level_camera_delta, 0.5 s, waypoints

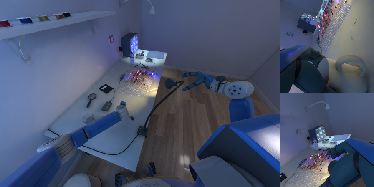R 255 335 428, -79 54 28, 25 -12 96, 96, tips 15 -12 123, 21 106 124, 4 106 125. L -166 666 466, -40 90 19, -9 17 -98, 72, tips 16 0 125, 22 -88 126, 4 -88 125. Base. Camera 742, 0 71 71, 100 0 0

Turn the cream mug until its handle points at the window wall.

R500499499500500500500 L501491499501538500485t499474499i499516499m500510499 B500500500
